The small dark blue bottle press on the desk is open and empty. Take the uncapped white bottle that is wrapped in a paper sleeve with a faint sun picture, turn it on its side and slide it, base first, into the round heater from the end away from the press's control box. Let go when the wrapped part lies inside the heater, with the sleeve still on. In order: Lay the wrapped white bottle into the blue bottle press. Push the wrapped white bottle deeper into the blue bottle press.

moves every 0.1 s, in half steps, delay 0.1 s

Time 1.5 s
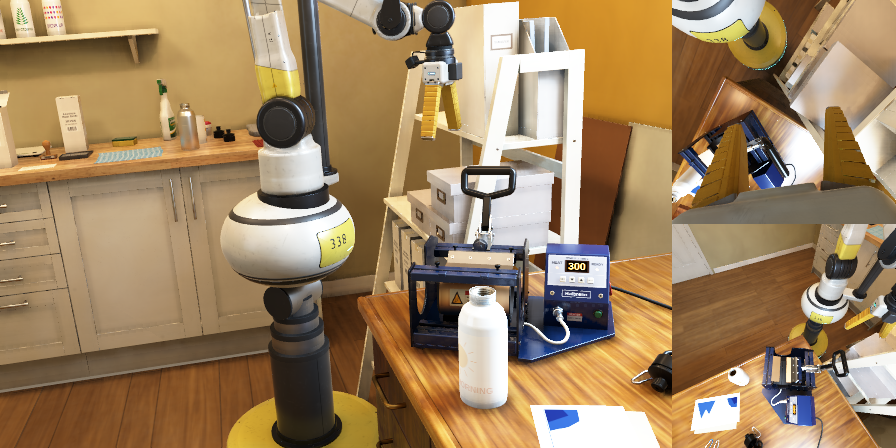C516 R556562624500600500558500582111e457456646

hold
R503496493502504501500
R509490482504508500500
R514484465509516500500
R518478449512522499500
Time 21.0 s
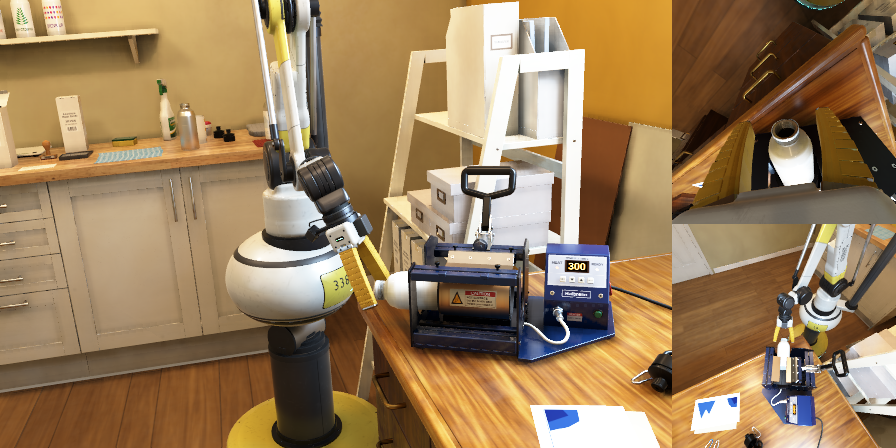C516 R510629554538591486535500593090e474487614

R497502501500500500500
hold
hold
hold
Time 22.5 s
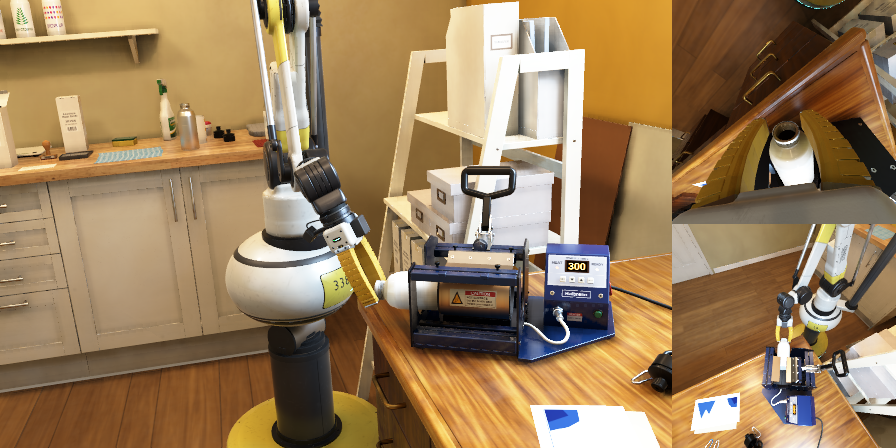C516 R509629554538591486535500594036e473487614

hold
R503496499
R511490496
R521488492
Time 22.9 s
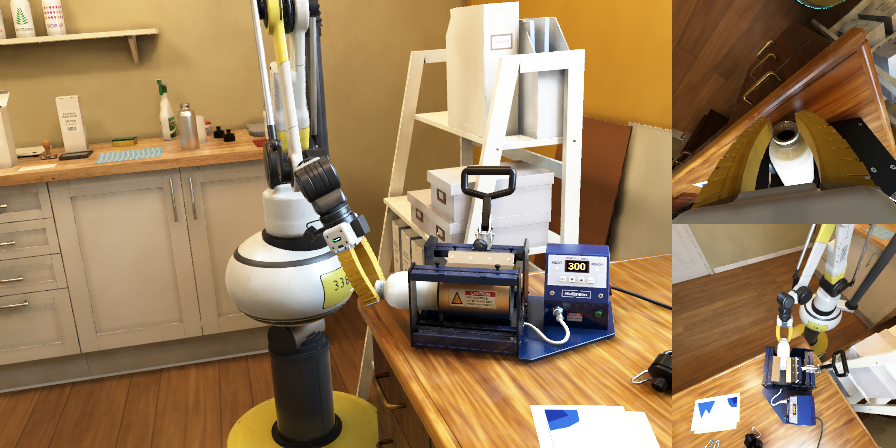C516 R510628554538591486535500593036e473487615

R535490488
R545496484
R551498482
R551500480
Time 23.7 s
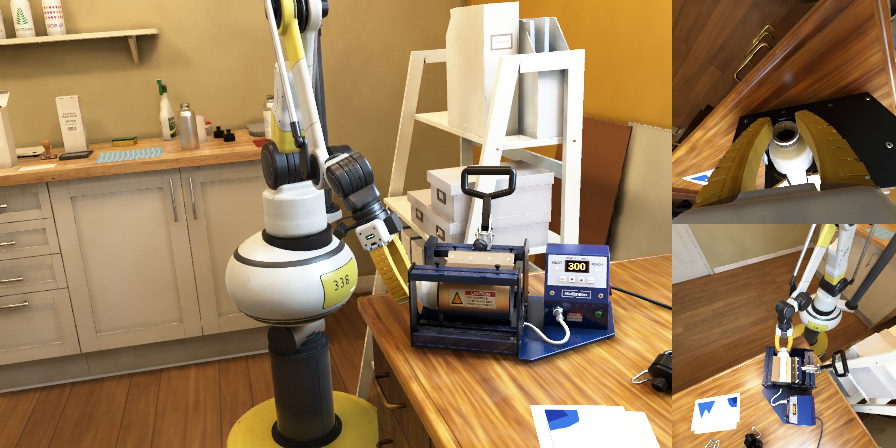C516 R527627547538592486536500593036e480489612

R514500493
R505500498
hold
hold
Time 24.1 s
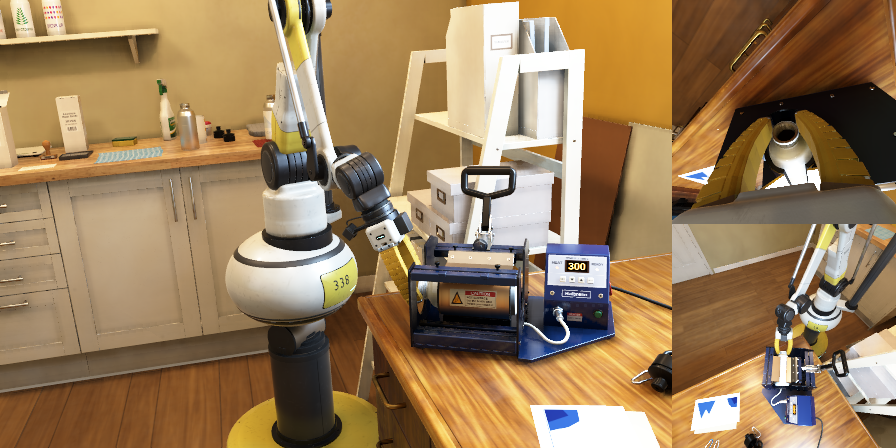C516 R530627546538591486535500594036e481489612

R500500500500500500510
hold
hold
hold
hold
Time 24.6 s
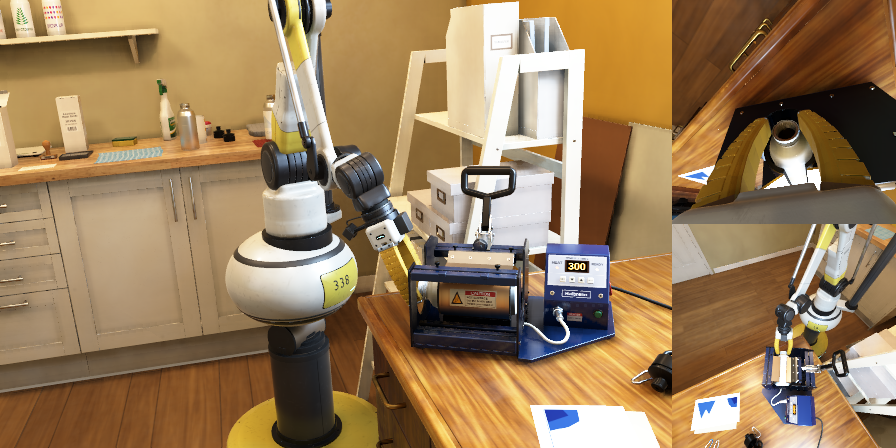C516 R530627546538591486535500593046e481489612

hold
R492500503
R478496509
R459484516500500500540
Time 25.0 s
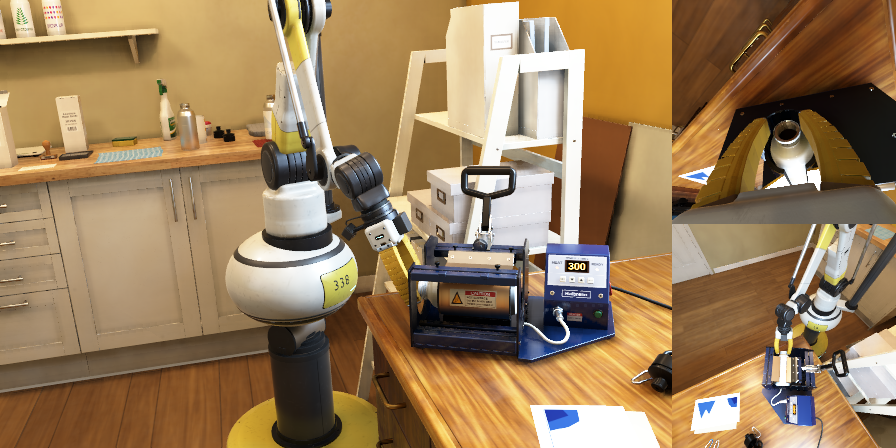C516 R528626547538591486535500594046e480488613

R446466521500500500540
R441448521500500500540
R449430518499500502540
R463426513499500502540
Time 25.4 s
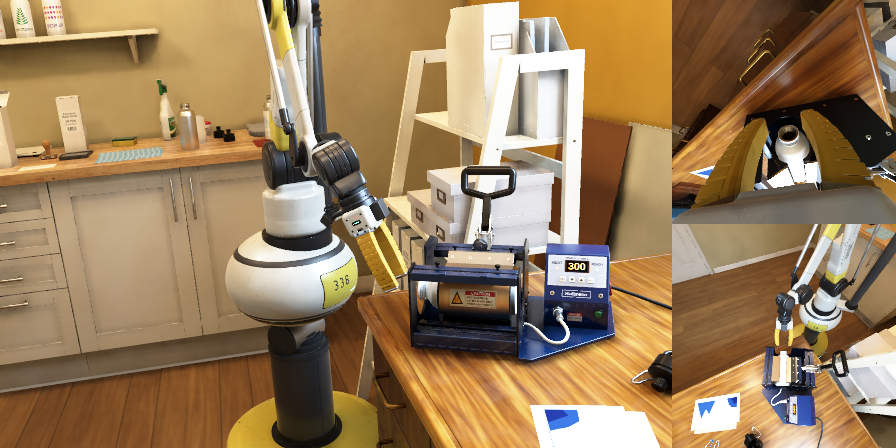C516 R517616551538591486535500594074e472484628

R473430510500500500536
R482442505
R489454504
R495470502
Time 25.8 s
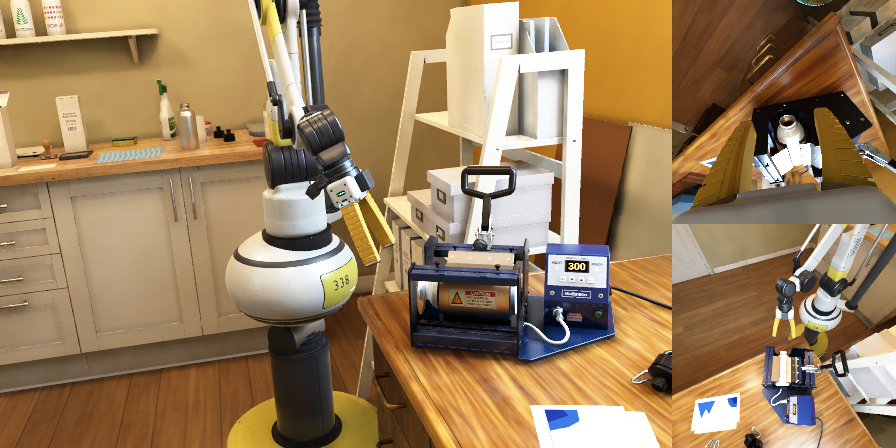C516 R512604553538591486535499594099e467482644

R498484499
hold
R500498500
hold
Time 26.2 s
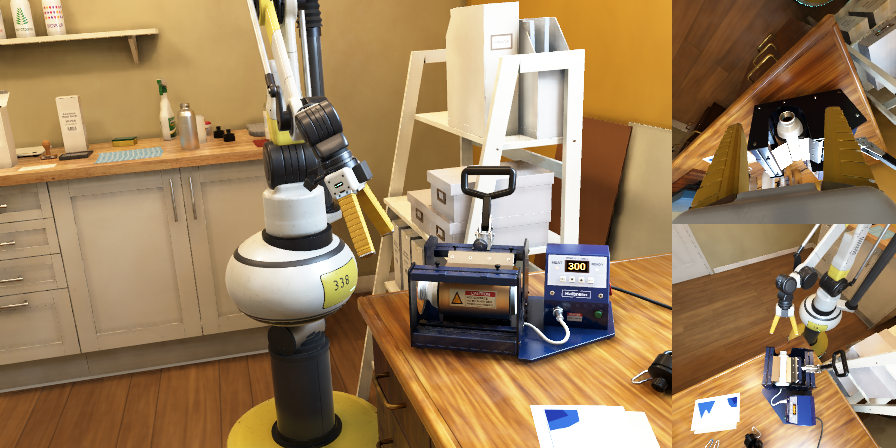C516 R512602553538591486535500594111e466482646

hold
hold
hold
hold
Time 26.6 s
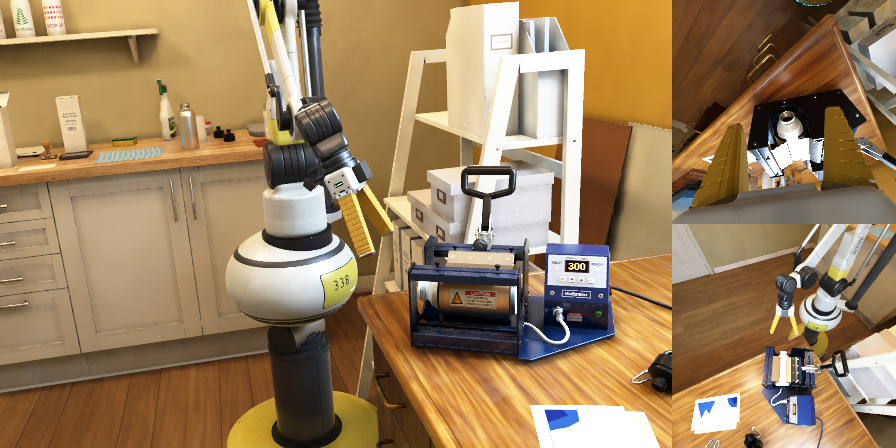C516 R512602553538591486535500594111e466482646

hold
hold
hold
hold
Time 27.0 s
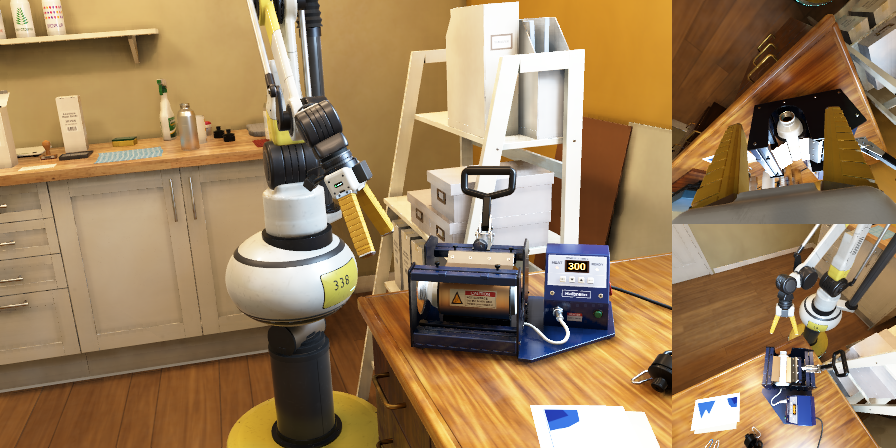C516 R512602553538591486535500594111e466482646

done
